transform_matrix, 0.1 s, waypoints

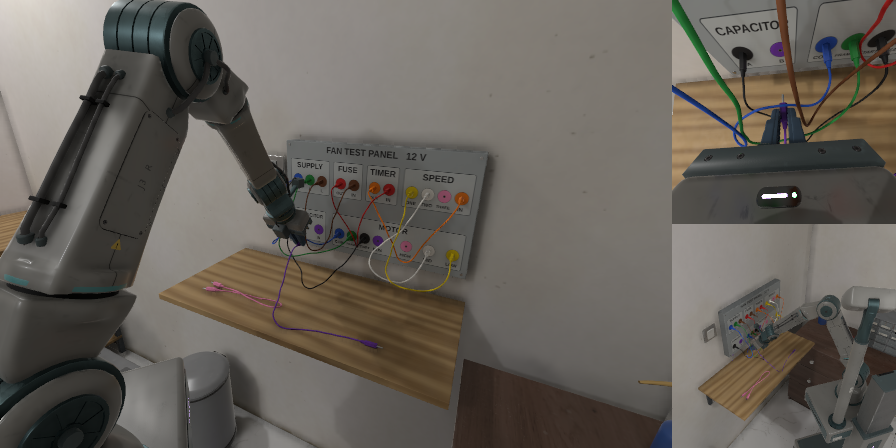R 481 443 153, 46 38 -80, 62 -79 -1, 10. Base. Camera 212 -313 487, 42 84 -34, 90 -44 2
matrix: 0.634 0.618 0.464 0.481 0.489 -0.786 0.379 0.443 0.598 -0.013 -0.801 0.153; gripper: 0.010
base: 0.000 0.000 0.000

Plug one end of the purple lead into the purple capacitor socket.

matrix: 0.627 0.621 0.471 0.514 0.489 -0.784 0.383 0.469 0.607 -0.010 -0.795 0.155; gripper: 0.000
